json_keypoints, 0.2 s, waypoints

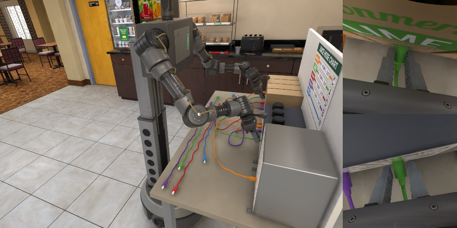R 578 -96 62, 45 1 -89, 0 -100 0, 25. L 577 483 62, 45 17 -88, 0 -98 -19, 17. Base. Camera 561 -1073 715, -39 79 -47, 91 41 -7
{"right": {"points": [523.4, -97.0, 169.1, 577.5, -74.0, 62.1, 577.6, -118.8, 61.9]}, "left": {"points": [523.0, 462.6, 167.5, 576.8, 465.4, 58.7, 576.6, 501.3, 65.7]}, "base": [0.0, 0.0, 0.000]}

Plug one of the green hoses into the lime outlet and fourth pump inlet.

{"right": {"points": [522.5, -97.4, 169.1, 576.8, -73.2, 62.3, 576.9, -120.5, 62.1]}, "left": {"points": [522.3, 463.4, 168.1, 576.5, 458.4, 58.1, 576.4, 509.0, 67.9]}, "base": [-0.2, 0.0, 0.000]}
